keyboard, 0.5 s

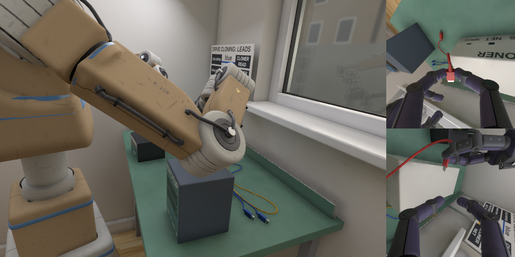R 29 224 756, -15 56 81, -28 -81 51, 21, tips 0 -19 146, 0 19 146. L -48 272 783, 42 76 -49, 14 48 87, 9, tips 0 13 145, 0 -13 146. Base. Camera 446, 1 33 95, 100 -4 0

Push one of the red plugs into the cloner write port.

R> d34 f50 w22 k13 q6 l29 L> a23 f75 s18 i14 q7 j10 x9
